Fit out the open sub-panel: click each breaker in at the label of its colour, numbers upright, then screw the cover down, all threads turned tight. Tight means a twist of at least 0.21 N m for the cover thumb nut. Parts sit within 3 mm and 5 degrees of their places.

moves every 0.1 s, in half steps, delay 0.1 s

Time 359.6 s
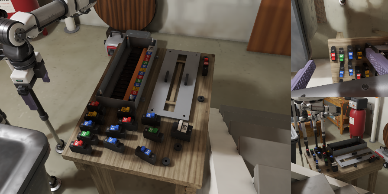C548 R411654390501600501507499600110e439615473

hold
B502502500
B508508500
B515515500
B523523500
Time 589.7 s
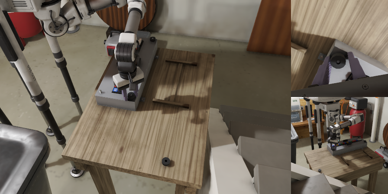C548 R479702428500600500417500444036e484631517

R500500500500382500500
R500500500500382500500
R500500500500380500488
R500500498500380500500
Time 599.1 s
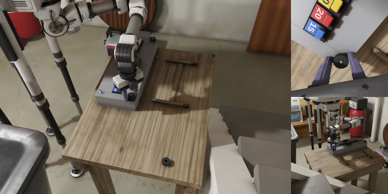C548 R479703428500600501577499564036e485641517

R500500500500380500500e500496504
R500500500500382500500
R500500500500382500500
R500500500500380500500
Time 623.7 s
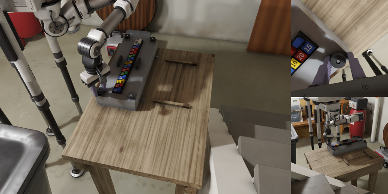C548 R446702436500600501436501423036e484628516

R500500500500380498500e496482498
R502500500500398498500
R500500500500480500500
R500500500500570500500
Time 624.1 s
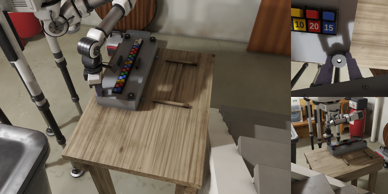C548 R446702436501600501518501402028e482623515

R500500500500612500500
R500500498500620500500
R500502498500620502500
R500502498500620502500
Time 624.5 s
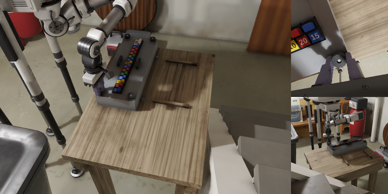C548 R446702437501600501442501419027e483628516

R498502496500620502500
R498502496500622502500
R496502496500622502500
R496502496500620502500e506528499
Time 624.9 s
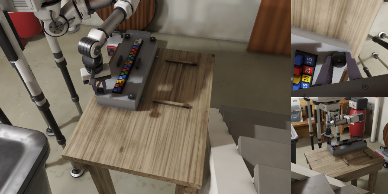C548 R446702437501600501401501484027e484631517

R494502495500620502500
R494502495500622502500
R493502495500622504500
R493502495500622504500
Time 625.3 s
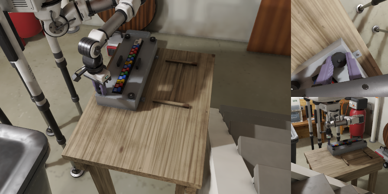C548 R447702437502600501426500567027e485635517

R490502497500622504500
R490502497500622504500
R490502499500620504500
R490502499500620502500
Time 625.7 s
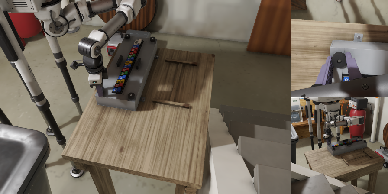C548 R447702436502600501507499600027e485638517

R490502501502622502500
R492502501502622502500
R492502501502622502500e502520496
R492502503502622502510e502522498
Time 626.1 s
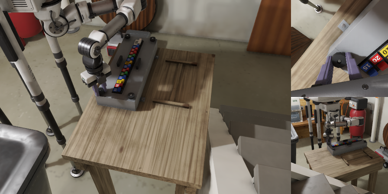C548 R447702436502600500588499547027e486642517

R494502503502620502509e500516496
R494502503502612502500
R496502504502572502500
hold
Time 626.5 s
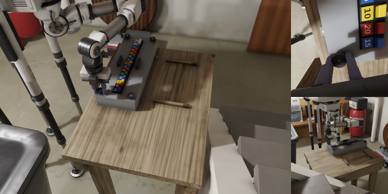C548 R446702436501600500596499474027e486645517

R498500500502504500500
hold
R500500500
hold
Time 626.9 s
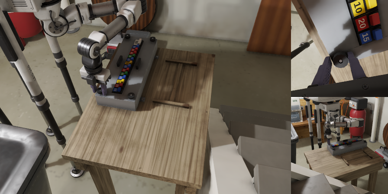C548 R446703436500600501593500462036e486645516

hold
hold
R500500500500450500500
R500500500500400500500
R500500500500382500500e500492504
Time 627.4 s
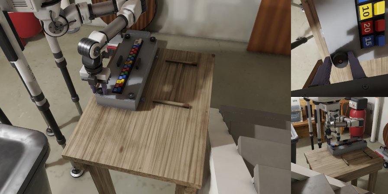C548 R446703436500600501599500487036e486644516

R500500500500382498500
R500500500500380498500
R500500500500380500500
R500500500500380500500e500494502
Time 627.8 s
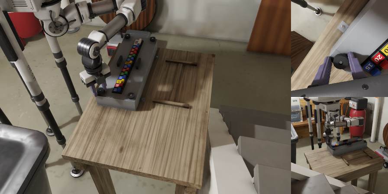C548 R446703436501600501572499569036e486641516

R500500500500380500500
R500500500500380500500
R500500500500380500500
R500500500500380498500
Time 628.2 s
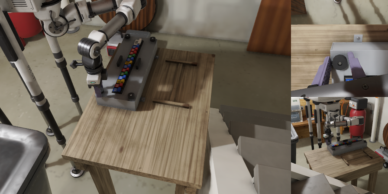C548 R446703436500600501491499600036e485639516

R502500500500382498500
R500500500498382500500e496490500
R500500500498380500500
R500500500500380500500
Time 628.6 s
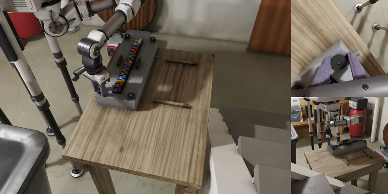C548 R446703436501600500411500545036e485635516

R500500500500380500500
R500500500500380500500
R500500500500380500500e498486502
R500500500500380500500
